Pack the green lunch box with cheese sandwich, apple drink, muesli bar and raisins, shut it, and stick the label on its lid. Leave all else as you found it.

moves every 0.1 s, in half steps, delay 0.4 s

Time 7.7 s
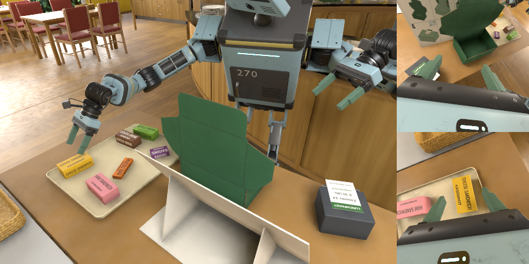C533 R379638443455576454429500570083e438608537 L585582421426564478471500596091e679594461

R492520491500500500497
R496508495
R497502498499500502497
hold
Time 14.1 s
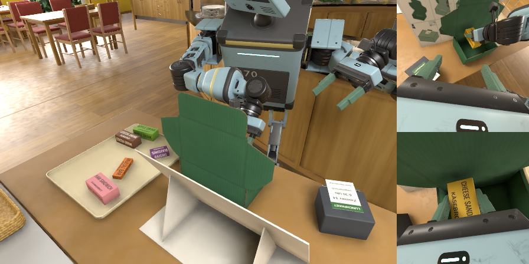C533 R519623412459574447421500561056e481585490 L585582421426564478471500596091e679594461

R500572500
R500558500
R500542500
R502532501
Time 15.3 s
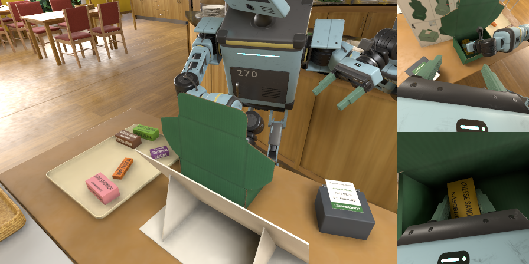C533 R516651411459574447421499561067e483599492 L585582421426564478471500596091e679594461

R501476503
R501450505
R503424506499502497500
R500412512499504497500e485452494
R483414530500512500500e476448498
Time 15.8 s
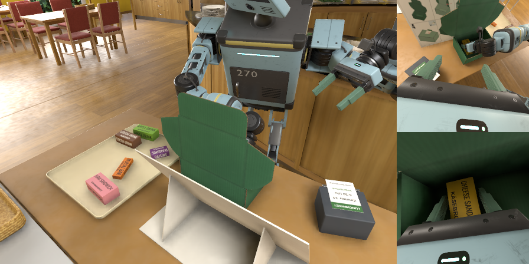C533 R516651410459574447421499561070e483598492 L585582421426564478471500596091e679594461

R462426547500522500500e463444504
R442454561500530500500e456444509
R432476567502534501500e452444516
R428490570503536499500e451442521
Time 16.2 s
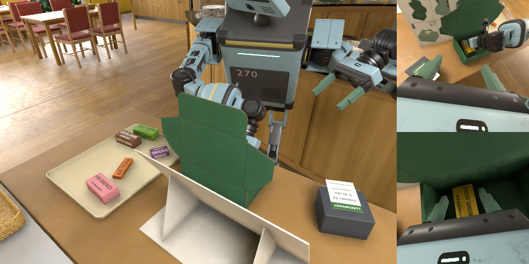C533 R516634413459574448422501563070e479589491 L585582421426564478471500596091e679594461

R427490571501538498500e455438523
R426492573500538500500e460430526
R427492571502538501500e463432529
R429492572503538499500e467430530
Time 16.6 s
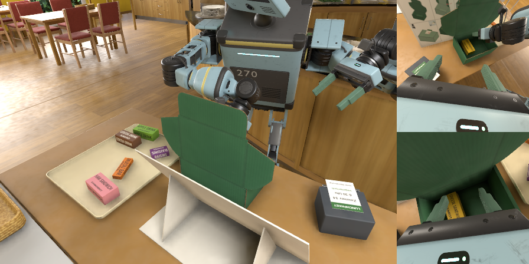C533 R504625426448574458438501578070e468577495 L585582421426564478471500596091e679594461

R429494572503538499500e466442536
R429492572500536500500e467448538
R429494572500536500500e463464541
R431496573503538499500e457484542 L500500500501500498500
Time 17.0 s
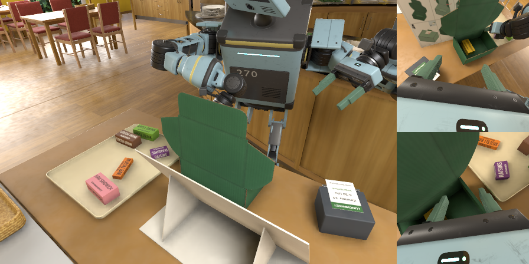C533 R488623441438574474461501592070e460562501 L585582421426564478471500596091e679594461

R432498571503538499497e461478544
R432508571503536499500e463482545
R433512570500536500500e460498546
R432520572500536500500e456514549
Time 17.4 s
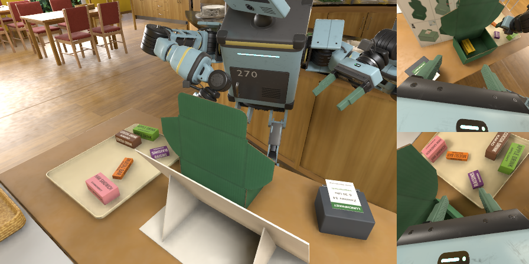C533 R473621457434574491487501599070e452554510 L585582421426564478471500596091e678594461

R433526570500536500497e458518550
R435530569502536501500e461520549
R440528565502534501500e466516547
R454524552500526500500e473518540
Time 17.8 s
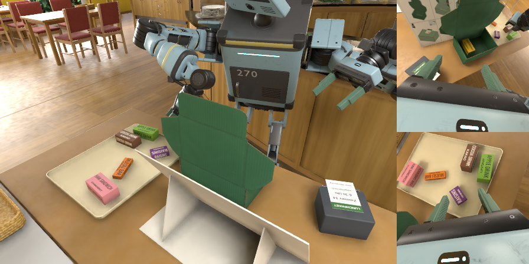C533 R458622472434575509515500599067e443553520 L585582421427564478471500596091e678594461

R468518537500518500500e480514530
R483508518500510500500
hold
hold
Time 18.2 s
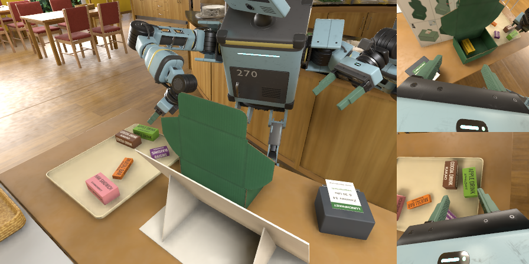C533 R445629487439575526539500592064e435557530 L585582421427564478471500596091e678594460

hold
hold
hold
R490516506499500497500
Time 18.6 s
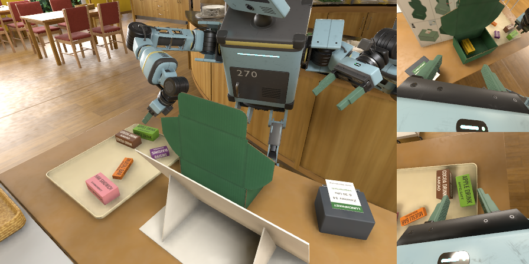C533 R442630490441575530545500589064e434558532 L585582421427564478471500596091e678594460

R478536510499500495500
R470550517497498494500
R467554518495498493497
R468552516
R471546514498500496500
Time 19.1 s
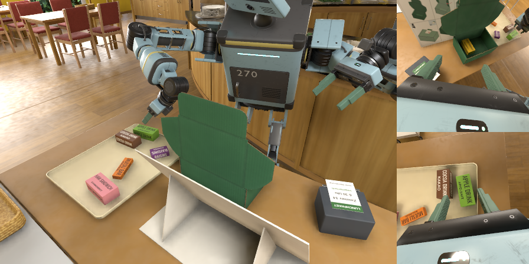C533 R440633491441575530545500589064e433560534 L585582421427564478471500596091e678594460

R477540512499500497497
R480532511e492528518
R487520506499500502497 Le503498502
R494510503e497508505
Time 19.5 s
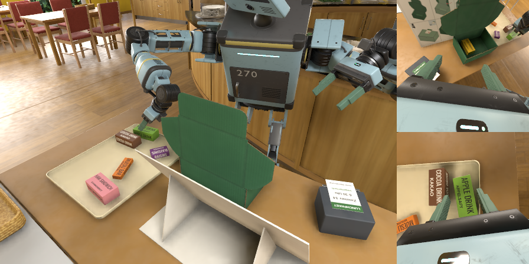C533 R433644495444578528544500590061e430566540 L585582421427564478471500596091e678594460

R499504502500500500497
hold
R500502500500500500497
hold
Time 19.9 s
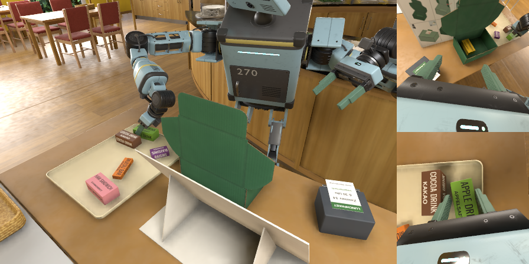C533 R430650497445579528544500590055e428570542 L585582421427564478471500596091e679594461

R500500500500500500497
hold
R500500500500500500497
hold
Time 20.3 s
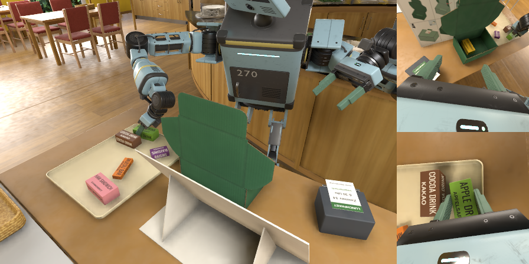C533 R430650497445579527544500590049e428570542 L585582421427564478471500596091e679594461

R500500500500500500497
hold
R500496500
R501476498
R501452498
R504426498500498500500
R509410492500496500500
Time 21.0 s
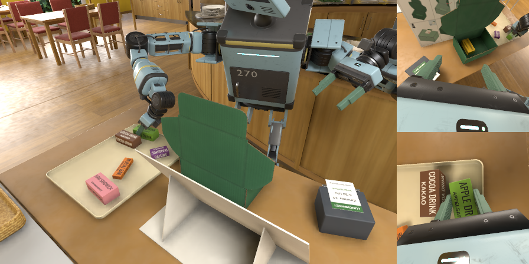C533 R430650497445579527544500590047e428570542 L585582421427564478471500596091e679594461

R524408474500486500500e507458495
R540422458500476500500e514456476 Le500502500
R554440446500470500500e520466461
R561460441502466501500e523476451
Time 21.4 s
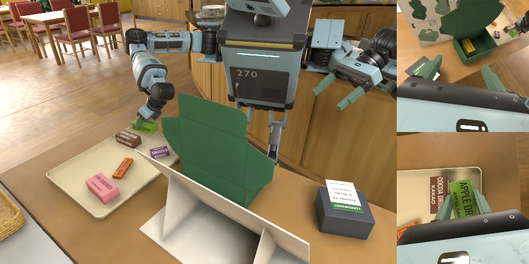C533 R430635496445579526543500590047e428564546 L585582421427564478471500596091e679594461

R563466434499464502500e528474447 L500496500
R563476437500464500500e530478448
R563484437500466500500e532482447
R564488435500466500500
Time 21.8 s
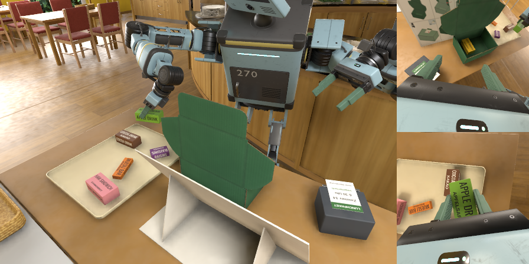C533 R441622485440579514523500597047e432557538 L585581421427564478471500596091e678594461

R566494436500464500500
R565498438498464499500
R565502438498464499500
R566504436500464500500e537496455
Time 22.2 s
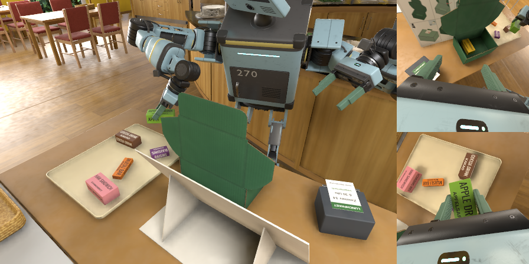C533 R455618471439579498497500600047e439553527 L585582421427564478471500596091e678594461

R566506436500464500500e539498456
R566506436498464499500e536500461
R568506437498464499500e539504460
R567506439500464500500e537506464
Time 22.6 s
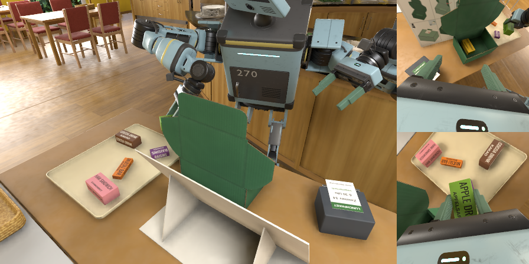C533 R469619457441579482470500595047e446552516 L585582421427564478471500596091e678594461

R568506437500464500500e539506464
R568506437498464499500
R566504441498466499500
R561506445500468500500
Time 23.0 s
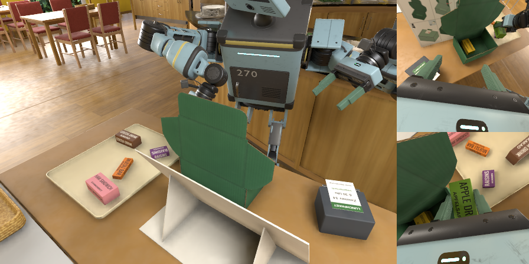C533 R483620444448579467446500584047e454553508 L585582421427564478471500596091e678594461

R549502454500474500500
R536502470500482500500
R517500487498490499500
R505500496
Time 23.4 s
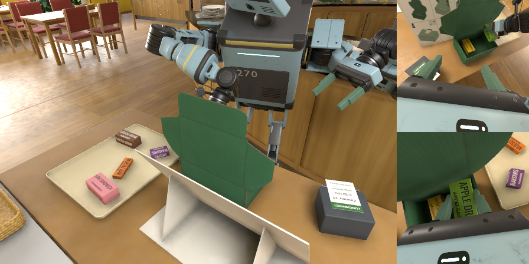C533 R498622430458579455426500568047e462555501 L585582421427564478471500596091e678594461

hold
hold
R494518494
R489540487e504518493
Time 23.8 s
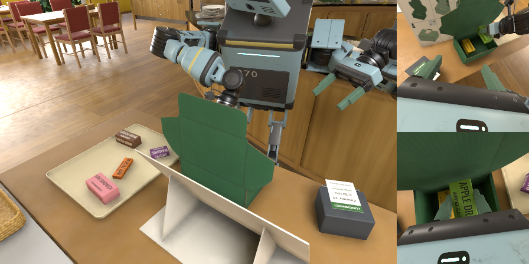C533 R502622426463579451421500561047e465556499 L585582421427564478471500596091e678594461

R489562487e507528488
R492570491
R497574498500502500500
R498570499
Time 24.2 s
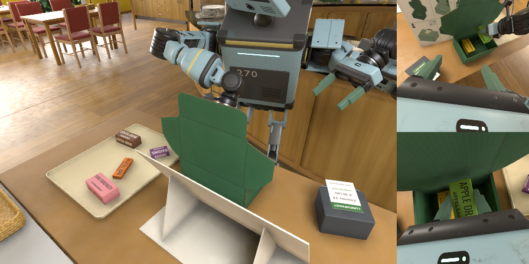C533 R501627425463579451421500561047e465559498 L585582421427564478471500596091e678594461

R502558501
R500542500
R500532500
R500526500
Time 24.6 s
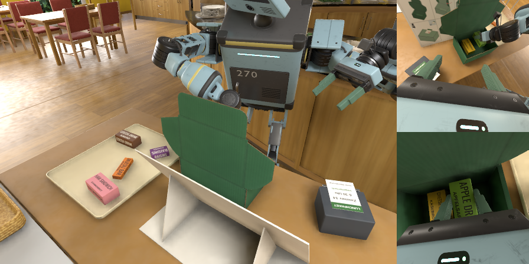C533 R500642424463579451421500561047e466568496 L585582421427564478471500596091e678594460

R502514501
R500504500500500500513
hold
hold
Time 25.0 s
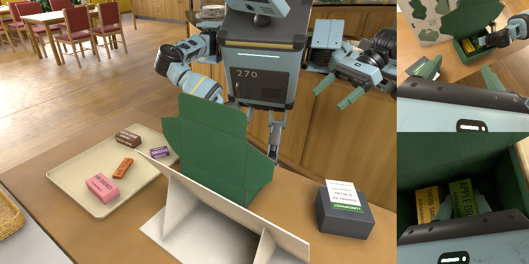C533 R500650424463579451421500561047e467573495 L585582421427564478471500596091e678594460

hold
hold
hold
hold
hold
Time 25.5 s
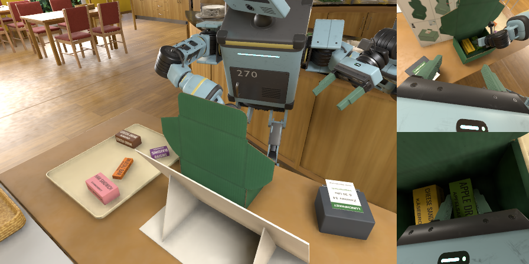C533 R500651424462579451421500561052e468573495 L585582421427564478471500596091e678594460

R501478503e499478502
R501452505
R503426506
R500414512499498502500
R484412523496494502500
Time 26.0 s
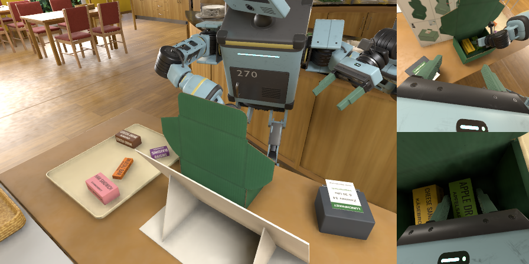C533 R500649424463579451421500561060e467572495 L585582421427564478471500596091e678594460

R465426537495488504500e444444549
R442448550493482505500e428456565
R429472556491480504500e419476578
R422484557491478504500e413490591
